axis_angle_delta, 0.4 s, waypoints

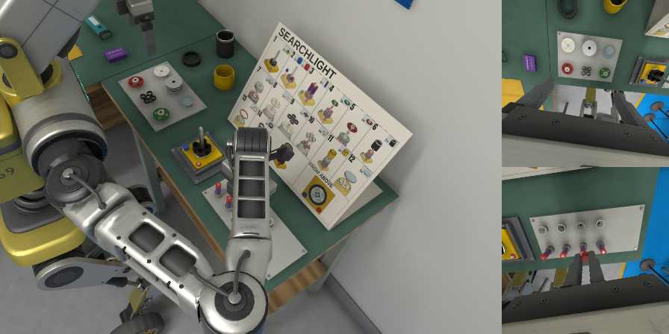R 330 -261 97, 0 -1 -100, 24 -97 1, 13. L 295 215 216, 0 0 -100, 0 -100 0, 110. Base. Camera 89 -610 860, 32 46 -83, 87 -49 6

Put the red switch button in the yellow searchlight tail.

right position: -2.4 14.2 -0.2; rotation: 0.03 0.00 1.00 11.7; gripper: 0.9
left position: 0.0 0.0 0.0
base: 0.0 0.0 0.0
